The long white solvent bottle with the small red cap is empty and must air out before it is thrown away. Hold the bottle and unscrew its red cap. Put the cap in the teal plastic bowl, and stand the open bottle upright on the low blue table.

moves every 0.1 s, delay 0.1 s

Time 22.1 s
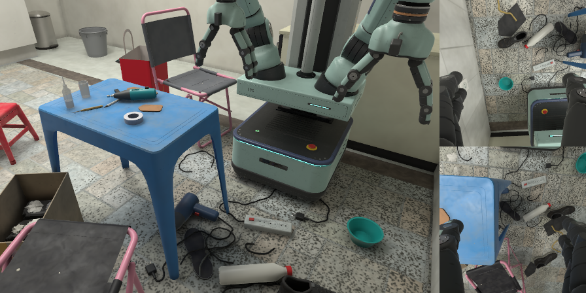C533 R504576476500600500586500448152t500408677i515590678m485590678e504500564 L592574408500600500414500551152t500592677i515409678m485409678e630503489

hold
L497506501500501500500t500496500i500504500m500504500
L492517503500503501500t500493500i500508500m500508500
L485531505499507501500t500490500i500510500m500510500
L480542506498509502500t500490500i500510500m500510500
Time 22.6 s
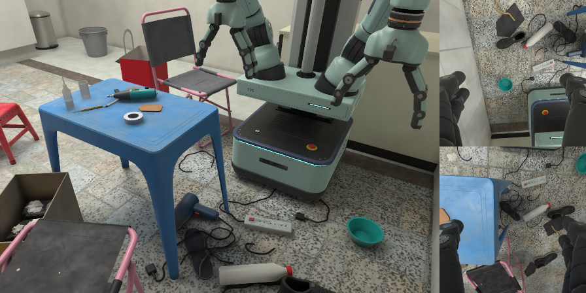C533 R504576476500600500586500448152t500408677i515590678m485590678e504500564 L590577409500600500415500553152t500588677i515414678m485414678e629503489

L476549508498510502500t500491500i500510500m500510500
L476551508498510502500t500493500i500510500m500510500
L475551508498511503500t500494500i500511500m500511500
L475550508498511503500t500494500i500511500m500511500
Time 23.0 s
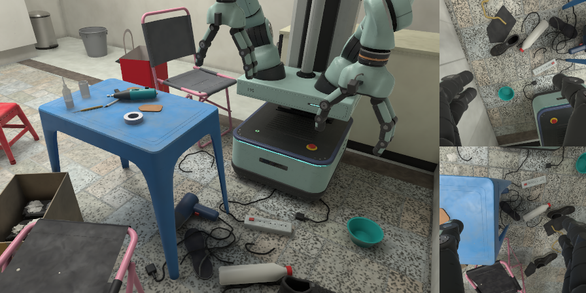C533 R504576476500600500586500448152t500408677i515590678m485590678e504500564 L580599412497600498425499566124t500575677i515428678m485428678e627505487

L476550509498511503500t500493500i500511500m500511500
L476551508498511502500t500493500i500511500m500511500
L476551508497510502500t500492500i500504500m500504500
L475551508497510502500t500492500i500504500m500504500
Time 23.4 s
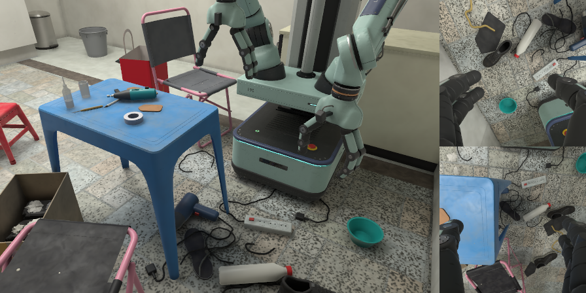C533 R504576476500600500586500448152t500408677i515590678m485590678e504500564 L570620415494600496436499577103t500567677i515442678m485442678e622510482

L476550508497510503500t500491500i500503500m500503500
L476551508498511503500t500502500i500501500m500501500
L476551508498511502500t500493500i500509500m500509500
L476551507497511502500t500501500i500501500m500501500e483528484
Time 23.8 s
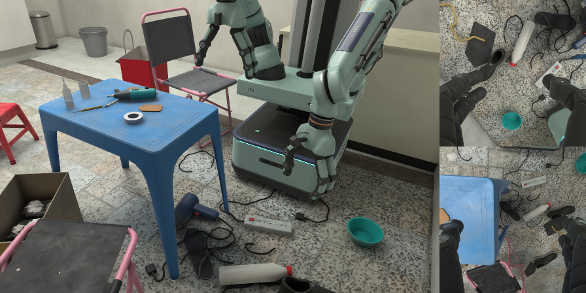C533 R504576476500600500586500448152t500408677i515590678m485590678e504500564 L559642419490599495449499586095t500561677i515444678m485444678e615518476

L477552506496510502500t500496500e483530484
L479552505497510502500t500496500i500502500m500502500e481532485
L479553504497510502500t500497500i500499500m500499500e479534487
L479553502496511502500e480537488
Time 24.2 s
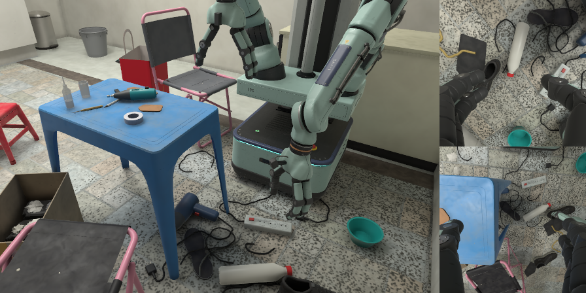C533 R504576476500600500586500448152t500408677i515590678m485590678e504500564 L550664421487599493462502593087t500556677i515447678m485447678e607531470

L481554502496511502500
L482553501497510502500
L483554499497510502500
L484555498496510502500
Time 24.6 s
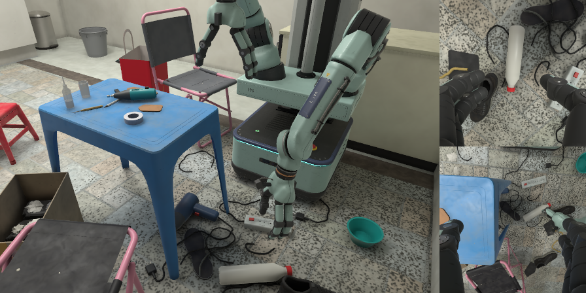C533 R504576476500600500586500448152t500408677i515590678m485590678e504500564 L541686422484598491477505597087t500556677i515446678m485446678e599548465

L485555497496510501500
L486555496496510501500
L487554495497507501500
L489553494498503501500
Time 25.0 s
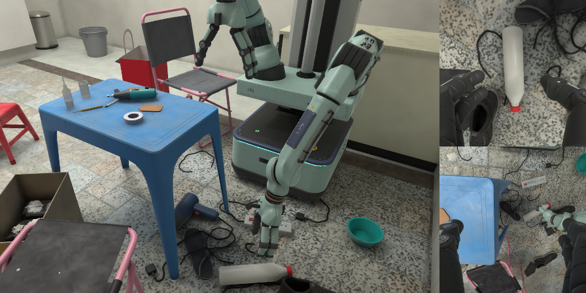C533 R504576476500600500586500448152t500408677i515590678m485590678e504500564 L536707421481598489489509599087t500556677i515446678m485446678e592569462

L491543494
L494530495
L496515497
hold
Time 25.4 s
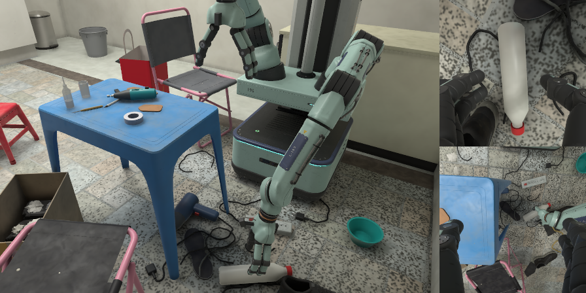C533 R504576476500600500586500448152t500408677i515590678m485590678e504500564 L532725419480597489492510599087t500556677i515446678m485446678e590589463

hold
L500499499
hold
L500501499t500499500i500502500m500502500
L499506499t500496500i500505500m500505500
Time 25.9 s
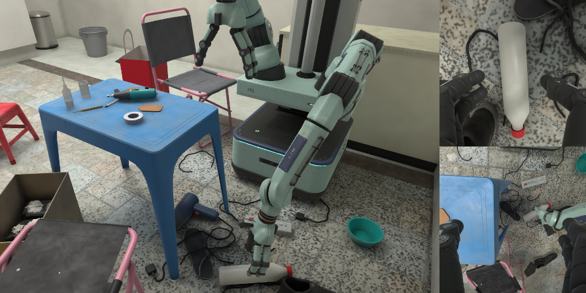C533 R504576476500600500586500448152t500408677i515590678m485590678e504500564 L531726419480597488492510599087t500556677i515446678m485446678e589590463

L498513499
L496521500t500496500i500505500m500505500
L496525499t500496500i500505500m500505500
L495526498t500496500i500505500m500505500
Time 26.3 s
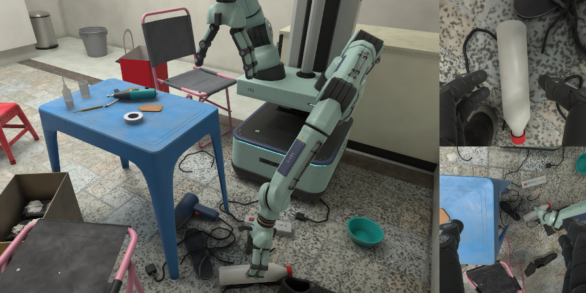C533 R504576476500600500586500448152t500408677i515590678m485590678e504500564 L530731419480597488492510599079t500552677i515450678m485450678e589597464

L495524498t500495500i500505500m500505500
L495519499t500495500i500505500m500505500
L497515499t500495500i500505500m500505500
L499510499t500495500i500505500m500505500
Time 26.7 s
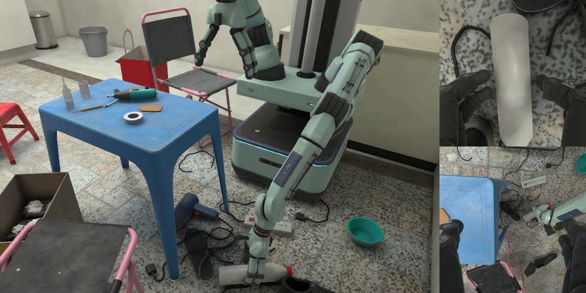C533 R504576476500600500586500448152t500408677i515590678m485590678e504500564 L528741418480597489492510599068t500547677i515456678m485456678e588610468

L500506500t500494500i500505500m500505500
L499502499t500494500i500505500m500506500
Lt500494499i500506499m500506499
Lt500498499i500502499m500502499
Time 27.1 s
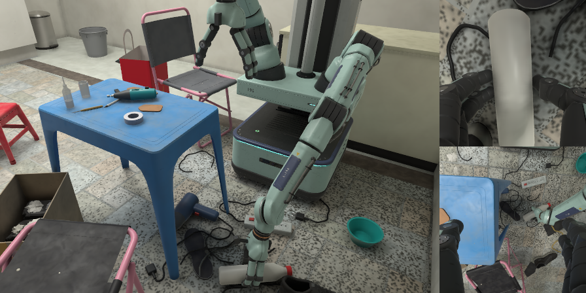C533 R504576476500600500586500448152t500408677i515590678m485590678e504500564 L528744418480597488492510599057t500541677i515461679m485461679e588614470

Lt500492498i500506499m500506499
Lt500485496i500510498m500510498
Lt500482496i500513498m500513498
hold
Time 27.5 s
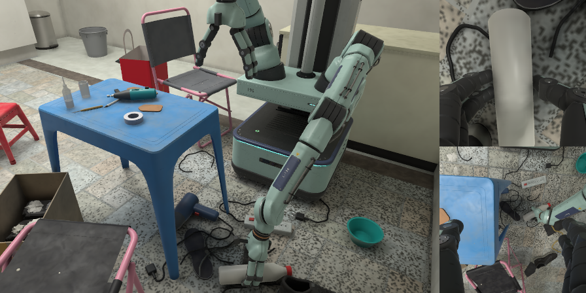C533 R504576476500600500586500448152t500408677i515590678m485590678e504500564 L528744418480597488492510599055t500540677i515462678m485462678e588615470

Li500513497m500513497
hold
R502500499499500499500t500504500i500497500m500497500 L500496500
R505501498497501497500t500507500i500493500m500493500 L500490500
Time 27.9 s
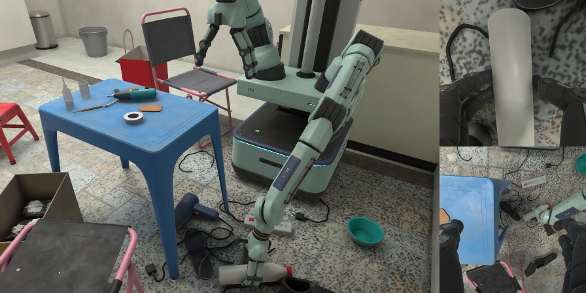C533 R504576476500600500586500448152t500408677i515590678m485590678e504500564 L528744418480597488492510599054t500539676i515463678m485463678e588614470

R510503496495502494500t500510500i500490500m500490500 L500479500
R516505493492504491500t500510500i500490500m500490500 L501467500500499500500
R521505491489505489500t500509500i500490500m500490500 L501455499e502448487
R523505490488505487500t500507499i500490499m500490499 L501447500501498499500e505445488
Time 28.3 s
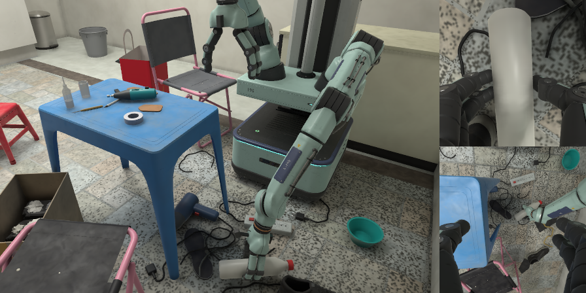C533 R510577473510599491583487446135t500420677i515578679m485578679e503500567 L528734418480597488491511599053t500539676i515463678m485463678e587604467

R523506489488504486500t500506499i500490499m500490499 L503444500502495499500e503444492
R522507489489504486500t500506500i500490500m500490500 L504444500504493498500
R523507490489505486500t500507500i500490500m500490500 L505443500504492498500
R524507490489505485500t500508500i500489500m500489500 L507444500504492498500
